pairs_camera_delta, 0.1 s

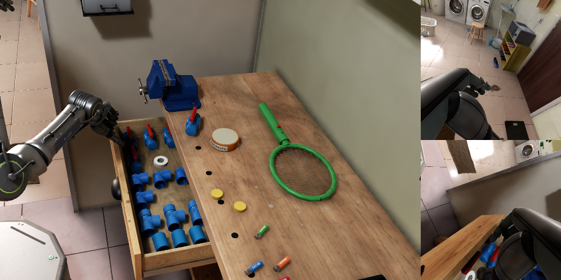R -308 -9 1444, 49 56 67, -52 -43 74, 36, tips 18 19 148, 18 93 149, 7 51 88, -11 48 78, -25 47 70. L -815 -547 1807, 69 43 58, 43 40 -81, 114, tips 18 13 147, 25 -124 148, 5 -124 149, -15 -125 145, -33 -123 122. Camera 1058, 7 -78 -62

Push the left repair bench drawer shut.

R: position x=-49 y=+20 z=-10 rotation rx=-2.8 ry=+2.1 rz=-9.5 grip=+1 thumb thumb_x=+0 thumb_y=+0 thumb_z=+0 index index_x=+0 index_y=+0 index_z=+0 middle middle_x=+0 middle_y=+0 middle_z=+0 ring ring_x=+0 ring_y=+0 ring_z=+0 little little_x=+0 little_y=+0 little_z=-1 | L: position x=+0 y=+0 z=+0 rotation rx=+0.0 ry=+0.1 rz=+0.0
